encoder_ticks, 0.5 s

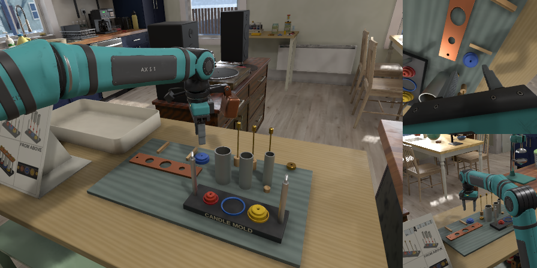R joints 19 14 86 0 80 42, 763 -237 109, 0 0 -100, 87 50 0, 56. Camera 120 -495 489, 82 32 -48, 34 -94 -5
2260,2209,3023,2047,2957,2522,56

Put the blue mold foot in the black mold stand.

2258,2217,3069,2049,2901,2523,56
